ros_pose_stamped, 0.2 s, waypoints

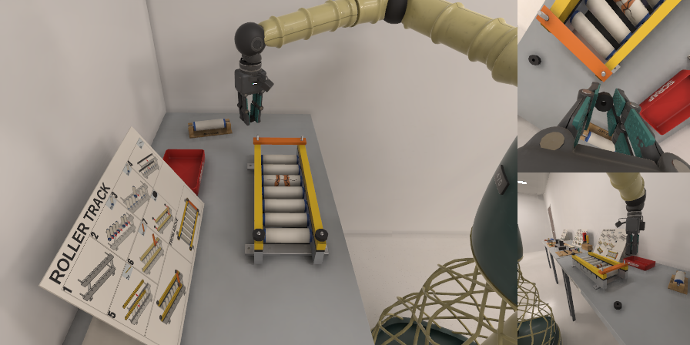R 801 -249 169, 1 0 -100, 66 75 0, 24. Base. Camera 467 578 665, 26 -73 -63, -93 -36 2
pose: {position: {x: 0.8007, y: -0.2494, z: 0.1689}, orientation: {x: 0.351, y: 0.936, z: 0.000, w: 0.003}}
gripper: {position: 0.0244}
base: {forward: 0.0000, left: 0.0000, turn_left: 0.000}

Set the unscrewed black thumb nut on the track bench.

pose: {position: {x: 0.8271, y: -0.2620, z: 0.1574}, orientation: {x: 0.512, y: 0.859, z: 0.001, w: 0.008}}
gripper: {position: 0.0004}
base: {forward: -0.0001, left: 0.0000, turn_left: -0.001}
